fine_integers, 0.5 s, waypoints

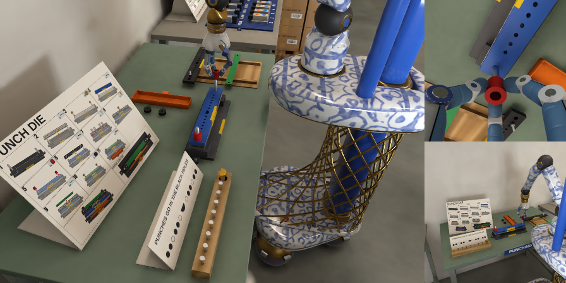R 416 67 960, 1 0 -100, 100 -1 1, 20, tips 0 -18 147, 17 10 146, -14 8 147. Base. Camera 227 1063 1530, 15 -73 -66, -98 -20 0
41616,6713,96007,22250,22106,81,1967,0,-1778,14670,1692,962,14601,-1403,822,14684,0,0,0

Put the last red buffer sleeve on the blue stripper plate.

41700,6685,94334,22252,22124,108,464,0,-1103,14442,1215,649,14388,-884,344,14384,26,-22,2
